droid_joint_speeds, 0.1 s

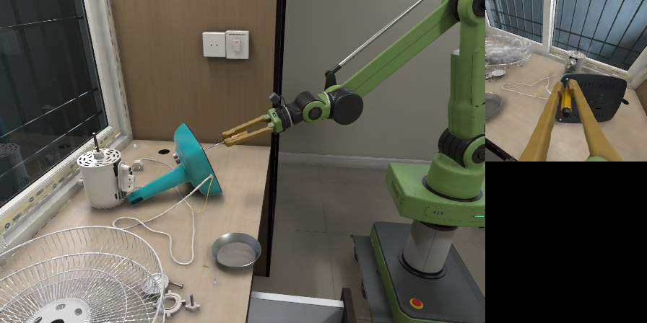R joints 69 18 127 -7 18 164, 347 -807 204, 30 -90 -32, -82 -41 39, 10. Torso joints 14. Camera 1252 -644 606, -88 -12 -46, -13 99 0

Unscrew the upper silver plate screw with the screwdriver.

[0.00, 0.00, 0.00, 0.00, 0.00, 0.00, 1.00, 0.000]
